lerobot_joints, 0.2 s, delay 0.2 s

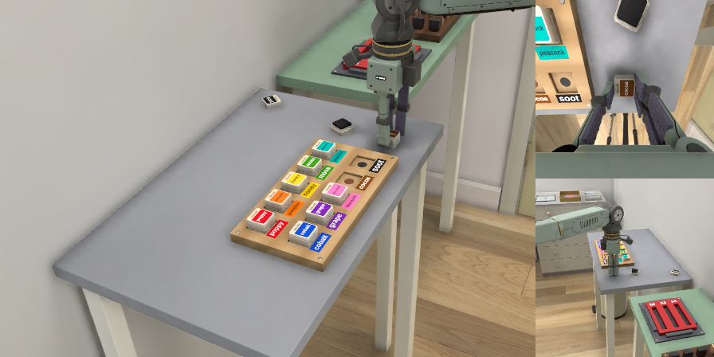R joints 106 101 -85 117 -78 90 34, 519 -314 30, 0 0 -100, -40 -92 0, 32. Torso joints 578. Camera 540 672 624, 17 -80 -57, -99 -15 -8
{"j1.pos": 106.5, "j2.pos": 101.2, "j3.pos": -84.6, "j4.pos": 116.8, "j5.pos": -77.5, "j6.pos": 89.7, "j7.pos": 34.3, "grip.pos": 27, "t1.pos": 577.9}

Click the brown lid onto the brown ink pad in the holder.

{"j1.pos": 105.5, "j2.pos": 105.7, "j3.pos": -80.3, "j4.pos": 115.9, "j5.pos": -71.7, "j6.pos": 91.4, "j7.pos": 45.8, "grip.pos": 19, "t1.pos": 578.1}
